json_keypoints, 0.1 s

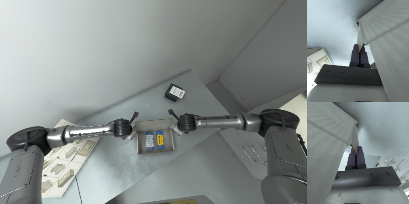R 338 -176 203, 6 4 -100, 67 -74 1, 2. L 345 121 203, 6 -5 -100, -70 -71 0, 2. Base. Head -6 66. Camera 219 -6 911, 40 -4 -91, -11 -99 0
{"right": {"points": [330.7, -180.6, 322.8, 330.4, -167.3, 203.0, 345.5, -184.0, 203.2]}, "left": {"points": [337.8, 127.2, 322.4, 336.6, 113.2, 202.7, 352.4, 129.2, 202.7]}, "base": [0.0, 0.0, 0.000], "head": [-0.106, 1.153]}

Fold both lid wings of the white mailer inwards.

{"right": {"points": [318.2, -169.2, 321.6, 323.0, -155.2, 201.9, 334.4, -175.9, 202.3]}, "left": {"points": [324.1, 116.3, 321.2, 328.1, 101.9, 201.5, 340.3, 122.2, 201.8]}, "base": [-0.1, 0.0, 0.000], "head": [-0.104, 1.152]}
